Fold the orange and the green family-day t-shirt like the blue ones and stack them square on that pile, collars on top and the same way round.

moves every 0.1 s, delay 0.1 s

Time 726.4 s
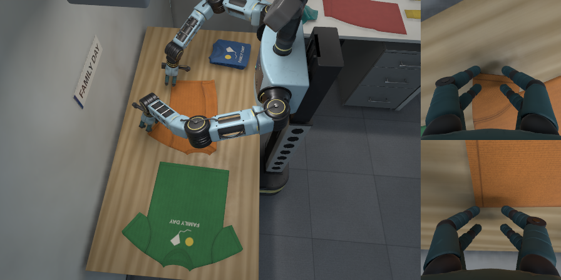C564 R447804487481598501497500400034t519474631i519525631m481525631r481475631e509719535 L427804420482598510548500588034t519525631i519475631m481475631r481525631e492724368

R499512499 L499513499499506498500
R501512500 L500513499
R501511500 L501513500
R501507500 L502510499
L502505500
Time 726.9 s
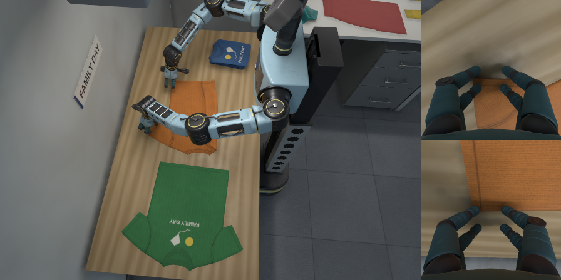C564 R446809487483598501497500400034t519474631i519525631m481525631r481475631e508722533 L426809420486598510555500584034t519525631i519475631m481475631r481525631e492728372

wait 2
Lr500501500
hold
R501501500i500501500 L501501499
R501502500 L501502499
R501503499t500504499i500495499m500495499r500505499 Lt500498500i500504499m500504499r500496499
Rt500509497i500486496m500487496r500514496 L502503500t500493498i500512497m500512497r500489497
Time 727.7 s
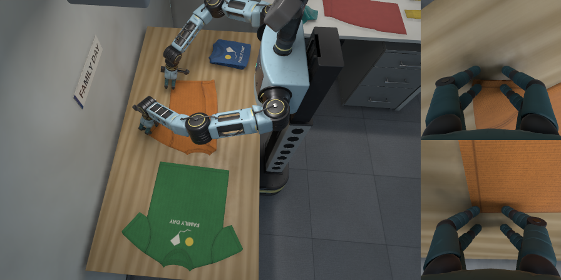C564 R446810487482598501497500400034t518475631i519525631m481525631r481475631e508723532 L426810420485598509555500584034t519525631i519475631m481475631r481525631e492729373

R501503498t500517495i500474491m500476491r500525491 L503502500t500497500i500505499m500505499r500495499
R501502498t500523490i500465482m500466483r500534482 L503502500t500489497i500517495m500517495r500483495
R502501498t500521491i500470483m500471484r500529484 L503501499t500499500i500501500m500501500r500499500
R502499497t500512496i500484492m500484493r500515493 L503501499t500491498i500514496m500514496r500487496
R502499497t500508499i500489496m500490497r500510497 L503500499t500502501i500498502m500497502r500502502
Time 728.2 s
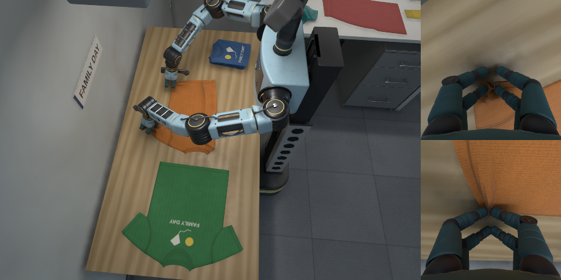C564 R446811487482598501497500400000t518489626i519505625m481505625r481495625e508723532 L426811420486599509555500584013t519517629i519488628m481487628r481514628e492729373

Rt500506499i500492498m500493498r500507498 L503500499t500494499i500509498m500508498r500492498
R502500497t500508497i500488495m500489495r500511495 L503500499t500502501i500497502m500497502r500503502
Rt500507498i500490496m500491497r500509496 L503500499t500494498i500509496m500508497r500492497
R502500497t500511496i500485493m500486493r500514493 L503500499t500503502i500496503m500496503r500504503
Rr500515493 L503500499t500495499i500508497m500507498r500493498
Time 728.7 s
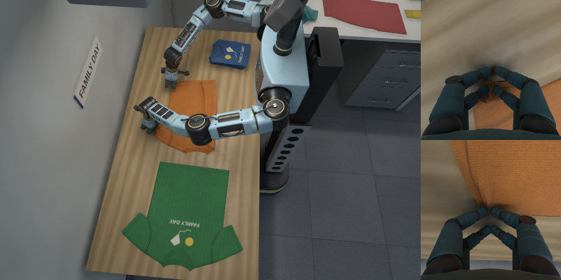C564 R447811486482598501497501400000t518490628i519506627m481506627r481494627e508723532 L427811420486598509555500584003t519513629i519494627m481492628r481510628e492729372

R502500497t500518491i500476485m500477485r500524485 L503500499t500501502i500494503m500497503r500502503
R502501497t500519490i500475483m500476484r500525484 L503500499t500498502i500495503
R502501497t500520489i500473482m500475483r500526483 L503500499t500499502i500495504m500495503r500506503
R502501497m500474483 L503501499t499500500i500499501m500499501r500501501
Rr500526482 L503501499t500492496i500512495m500511496r500490496
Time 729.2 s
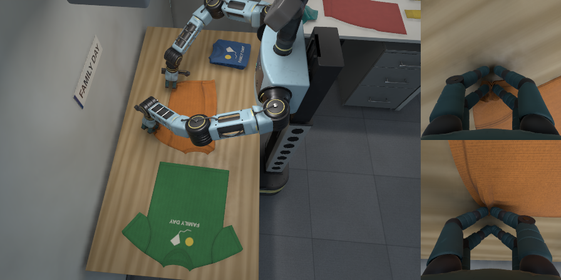C564 R447811485482598501497500400000t518490628i519505627m481505627r481495627e508723531 L428811420485598509555500584006t519512631i519489631m481490630r481511630e492728371

R501501497 L503502500t500495500i500505500m500503501r500498501
Rm500474482 L503501500t500497501r500498501
Lt500499502i500501502m500497502r500503502
L502502499t500496500i500504500m500497500
Lt500494500i500505500m500497500r500503500
Li500506499
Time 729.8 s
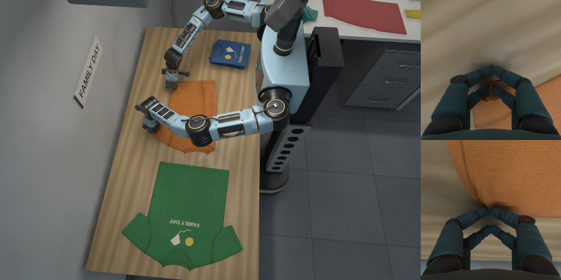C564 R447811484482598501497501400000t518490629i519505627m481505627r481495627e507723531 L428810420485598509555500584000t519508632i519494632m481491631r481510631e492728370

R501500499 Lt500493499i500506499
Lt500488493i500518490m500514494r500486494
Lt500479487i500531479m500527485r500472485
Lt500473481i500540468m500535476r500464476
Li500539469m500534476r500465476
L501500500t500475483
R501498500 L502495499
R502495501500500501500 L503489499501499501500
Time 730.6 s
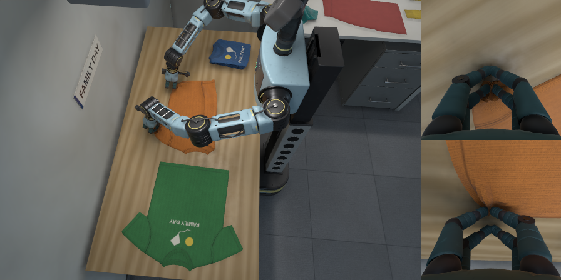C564 R447811484482598501497500400000t518490629i519505627m481505627r481495627e507723531 L428811420486599509555500584000t519504631i519495632m481492630r481508630e492728370

R503492501500500502500 L505484499501498502500
R505490502500501503500e502493505 L507481499502497502500
R506489502500501503500e503490507 L508480499502497503500
R506489501500501503500 L508479499502497503500
R506490501500500503500 L510480499502495503500
